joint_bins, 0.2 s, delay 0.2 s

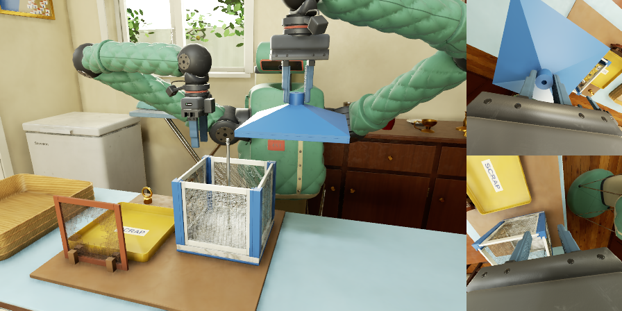R joints -22 120 48 131 -55 86 -18, 501 -290 232, 1 2 -100, -97 23 0, 52. L joints 124 22 -89 93 122 -101 75, 666 -57 371, 0 1 -100, 0 -100 -1, 31. Torso joints 453. Camera 1340 -160 455, -95 -4 -30, -4 100 -1

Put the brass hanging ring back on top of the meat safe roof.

139 106 123 129 121 149 118 121 129 114 127 122 130 133 135 0 128
